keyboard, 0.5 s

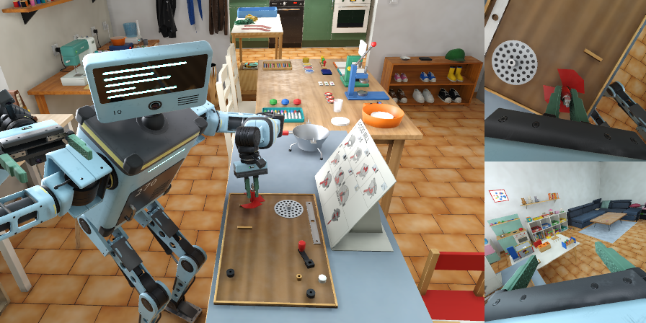R -352 330 563, 75 17 -64, -63 -9 -77, 110. L 17 747 1028, 6 97 -26, -97 0 -23, 17. Base. Camera 823, -1 51 86, 100 3 0

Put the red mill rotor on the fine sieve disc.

L> d57 r53 w87 q16 x8
